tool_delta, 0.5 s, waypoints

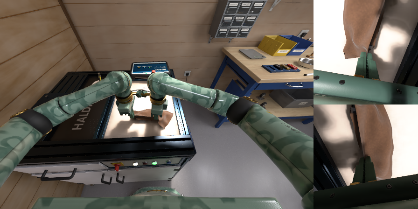R -5 445 308, -6 100 -1, 3 2 100, 2. L -129 447 317, 5 100 -2, -3 -1 -100, 2. Base. Head 0 49. Camera 1387, 0 75 66, 100 0 0

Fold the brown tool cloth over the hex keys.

R497498490502499500501 L497504490498499500501 B500500500 E500500
